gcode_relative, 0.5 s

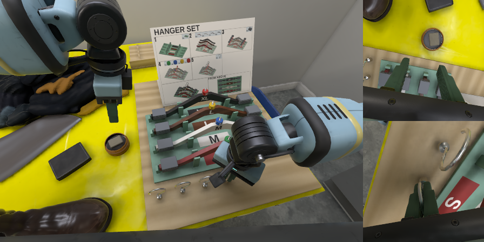R 357 -148 54, 0 0 -100, 62 78 0, 4. L 479 160 225, -4 22 -98, 98 20 0, 48. Base. Head -2 52. Camera 196 -3 533, 61 -2 -79, -4 -100 0

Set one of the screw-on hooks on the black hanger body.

T1 G91 G1 X0.6 Y0.1 Z46.0 A0.0 B0.0 C0.0 S0.0
